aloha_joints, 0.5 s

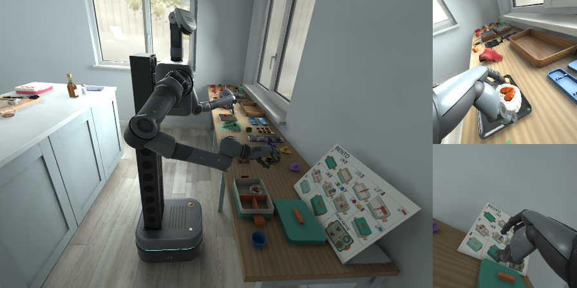R joints -37 65 -1 117 -61 -23 129, 487 -387 200, 67 0 -75, 74 -16 66, 22, tips 17 20 124, 26 74 125, 6 44 75, -13 40 67. L joints 11 18 31 81 -14 -67 70, 503 645 86, 35 -2 -94, -1 -100 2, 44, tips 16 -5 124, 27 -87 125, 6 -44 69, -13 -41 61. Torso joints 707. Base. Camera 124 -1113 669, 13 88 -46, 99 -10 8
[0.199, 0.319, 0.544, 1.412, -0.239, -1.164, 1.217, 0.45, 0.016, -0.005, 0.124, 0.027, -0.087, 0.125, 0.006, -0.044, 0.069, -0.013, -0.041, 0.061, -0.652, 1.139, -0.016, 2.049, -1.073, -0.407, 2.250, 0.23, 0.017, 0.020, 0.124, 0.026, 0.074, 0.125, 0.006, 0.044, 0.075, -0.013, 0.040, 0.067, 0.707, 0.000, 0.000, 0.000]

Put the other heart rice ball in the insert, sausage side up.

[-0.035, 0.219, 0.424, 1.894, 0.029, -1.276, 0.845, 0.29, 0.017, -0.009, 0.124, 0.027, -0.084, 0.125, 0.006, -0.044, 0.069, -0.013, -0.042, 0.061, -0.652, 1.139, -0.016, 2.050, -1.072, -0.408, 2.250, 0.23, 0.017, 0.020, 0.124, 0.026, 0.073, 0.125, 0.006, 0.044, 0.074, -0.013, 0.040, 0.067, 0.707, 0.000, 0.000, 0.000]
